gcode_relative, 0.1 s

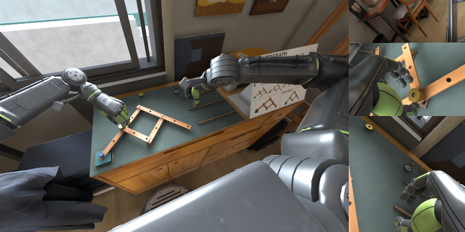R 417 -238 135, 0 0 -100, 100 -1 0, 30, tips 15 24 124, 24 69 126, 6 69 125, -10 41 66, -21 39 59. L 458 87 73, -7 -7 -99, 65 75 -10, 35, tips 15 -22 124, 24 -72 126, 7 -72 125, -9 -40 66, -21 -39 60. Base. Head -21 51. Camera 93 -29 495, 58 -23 -78, -36 -93 0

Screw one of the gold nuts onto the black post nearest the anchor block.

T1 G91 G1 X0.0 Y0.0 Z0.0 A0.0 B0.0 C0.0 S29.7
T2 G91 G1 X0.2 Y0.2 Z-2.4 A0.0 B0.0 C0.0 S35.2
